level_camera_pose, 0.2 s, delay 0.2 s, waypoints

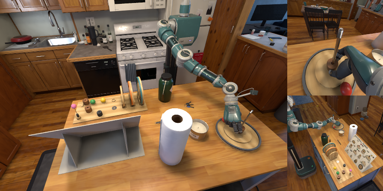R 497 614 435, 40 89 -23, -47 -1 -88, 34, tips 15 17 124, 23 67 125, 6 65 126, -10 43 56, -22 42 51. Base. Camera 667, -2 64 77, 100 4 0
R624653359540589477453499412034t500500500i500500500m500500500r500500500l500500500 B500500500

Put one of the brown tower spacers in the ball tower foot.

R624655359540589477453499412020t501523495i499488497m499488495 B500501500
